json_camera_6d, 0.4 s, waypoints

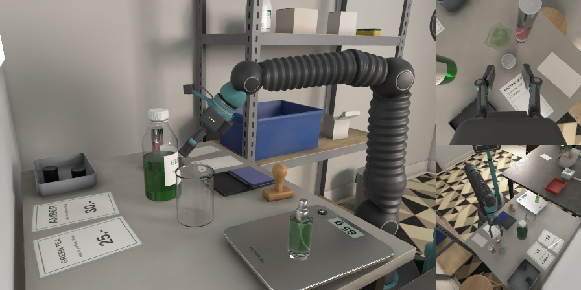R -77 6 839, -63 71 33, 16 -29 94, 53. Camera 317, 1 -95 -30
{"arm": {"position": [-0.077, 0.006, 0.839], "rotation": [-0.761, -0.645, -0.069, 0.164, -0.294, 0.942], "gripper": 0.053}}

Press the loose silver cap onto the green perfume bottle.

{"arm": {"position": [-0.101, 0.033, 0.853], "rotation": [-0.767, -0.638, -0.067, 0.164, -0.297, 0.941], "gripper": 0.050}}
